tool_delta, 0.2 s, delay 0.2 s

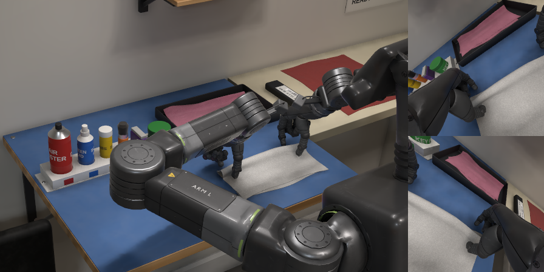R 263 864 1350, -4 100 -9, -56 5 83, 26, tips 15 18 124, 15 75 126, 6 44 74, -10 40 66, -21 39 60. L 102 864 1244, 10 99 -1, 55 -6 -83, 26, tips 15 -19 124, 15 -75 125, 7 -44 74, -10 -41 66, -21 -39 59. Base. Camera 880, 3 53 85, 100 -5 0

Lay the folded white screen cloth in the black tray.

R499498501500500500490t500507500i500493500m500500500r500500500l500500500 L500502501500500500492t500493500i500504500m500500500r500500500l500500500 B500500500
